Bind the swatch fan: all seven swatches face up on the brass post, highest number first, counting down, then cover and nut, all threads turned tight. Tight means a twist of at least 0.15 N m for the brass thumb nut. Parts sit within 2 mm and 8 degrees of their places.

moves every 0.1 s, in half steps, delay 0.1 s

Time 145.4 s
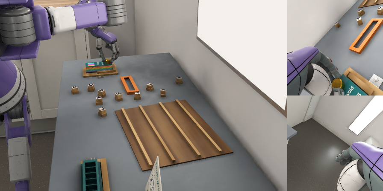C526 R369562410500600500519500402096t515488623i521606624m504606625r487607622e295516404 L455618587500600501404500529020t516470625i523435625m507435625r489457555e466558536

L501500498498516499500t498489497i500504499m499506498
Lt498491497i500503499m499505498
L500500500500500500500
Lr500500501
L500500500500494500500t499494499i500502500m500503499
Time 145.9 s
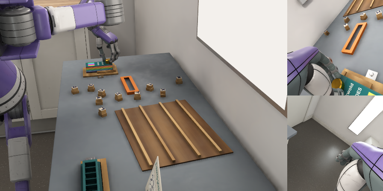C526 R369562410500600500519500402096t515488623i521606624m504606625r487607622e295516404 L455618587500600500408500540020t515470624i524435625m506435625r489457555e466558537

L500500500500482500500t500499500i500501500m500501500r500500499
L500500500500464500500t500501500i500499500m500499500r500500499
L500500500500444500500t500502500i500498500m500499500
L500500500500426500500t501502500i500497500m500498500
L501500498500410500500t501503500i500497500m500497500
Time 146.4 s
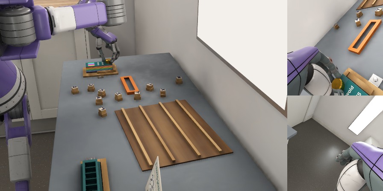C526 R369562410500600500519500402096t515488623i521606624m504606625r487607622e295516404 L455618587500600500400500507024t515472625i524433625m506433626r489457555e470557532

L501500498500400500500t500505500i500496500m500496500r500501503
L502500499500398500500i500498500r500501505
L502500499500398500500t500502500r501501505
L501500498500396500500m501500500r501501506
L500500500499400502500r500501505
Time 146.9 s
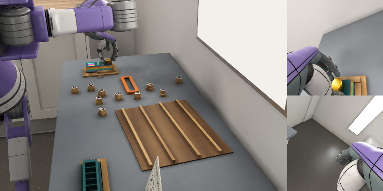C526 R369562410500600500519500402096t515488623i521606624m504606625r487607622e295516404 L455618586500600499437500423032t515477625i524430625m506429626r490459560e480558510

L502500501499402502500r500501504
L504498501501408502500r500500503
L504500501501414502500
L504500501500422500500r500500501
L504500501500424500500
